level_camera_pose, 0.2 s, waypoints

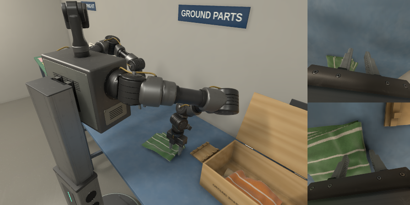R 114 777 808, -4 100 4, 72 6 -69, 54. L -88 656 1101, 8 99 -11, 70 2 71, 31. Base. Camera 803, -1 49 87, 100 1 0
R529694452496600504572506431054 L478664525508599489570502571031 B500500500

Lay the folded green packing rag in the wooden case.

R529696452496600504572506431054
